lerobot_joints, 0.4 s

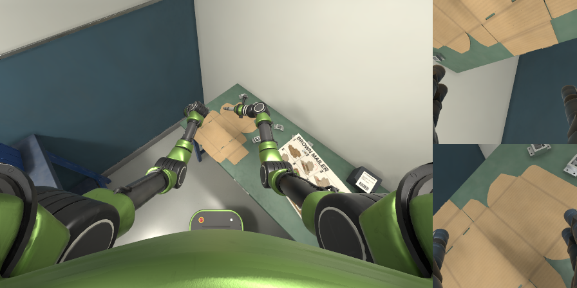R joints 1 24 64 59 -60 59, 757 -131 203, 64 13 -75, -1 -98 -18, 126, tips 0 -75 146, 12 74 147, -12 74 147. L joints -14 26 63 -43 -69 -50, 752 122 193, 64 -14 -76, 2 99 -17, 126, tips 0 75 145, 12 -74 147, -12 -74 147. Torso joints 816. Base. Head 0 62. Camera 100 -4 982, 47 0 -88, 0 -100 0
{"right_j1.pos": 0.7, "right_j2.pos": 24.2, "right_j3.pos": 63.8, "right_j4.pos": 59.0, "right_j5.pos": -59.5, "right_j6.pos": 59.5, "right_grip.pos": 100, "right_thumb_x.pos": 0.0, "right_thumb_y.pos": -74.9, "right_thumb_z.pos": 145.6, "right_index_x.pos": 11.5, "right_index_y.pos": 73.6, "right_index_z.pos": 146.7, "right_middle_x.pos": -11.5, "right_middle_y.pos": 73.6, "right_middle_z.pos": 146.7, "left_j1.pos": -14.4, "left_j2.pos": 26.3, "left_j3.pos": 62.9, "left_j4.pos": -42.8, "left_j5.pos": -68.6, "left_j6.pos": -49.7, "left_grip.pos": 100, "left_thumb_x.pos": 0.0, "left_thumb_y.pos": 75.2, "left_thumb_z.pos": 145.4, "left_index_x.pos": 11.5, "left_index_y.pos": -74.1, "left_index_z.pos": 146.5, "left_middle_x.pos": -11.5, "left_middle_y.pos": -74.1, "left_middle_z.pos": 146.5, "t1.pos": 815.7, "forward.pos": 0.0, "left.pos": 0.0, "turn_left.pos": 0.0, "pan.pos": 0.0, "tilt.pos": 62.0}

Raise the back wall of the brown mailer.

{"right_j1.pos": 0.5, "right_j2.pos": 24.3, "right_j3.pos": 63.7, "right_j4.pos": 58.8, "right_j5.pos": -59.3, "right_j6.pos": 59.6, "right_grip.pos": 100, "right_thumb_x.pos": 0.0, "right_thumb_y.pos": -74.8, "right_thumb_z.pos": 145.6, "right_index_x.pos": 11.5, "right_index_y.pos": 73.6, "right_index_z.pos": 146.8, "right_middle_x.pos": -11.5, "right_middle_y.pos": 73.6, "right_middle_z.pos": 146.8, "left_j1.pos": -14.2, "left_j2.pos": 26.3, "left_j3.pos": 63.0, "left_j4.pos": -42.7, "left_j5.pos": -68.5, "left_j6.pos": -49.9, "left_grip.pos": 100, "left_thumb_x.pos": 0.0, "left_thumb_y.pos": 75.2, "left_thumb_z.pos": 145.4, "left_index_x.pos": 11.5, "left_index_y.pos": -74.1, "left_index_z.pos": 146.5, "left_middle_x.pos": -11.5, "left_middle_y.pos": -74.1, "left_middle_z.pos": 146.5, "t1.pos": 815.7, "forward.pos": 5.3, "left.pos": 46.3, "turn_left.pos": -4.1, "pan.pos": 0.0, "tilt.pos": 62.0}
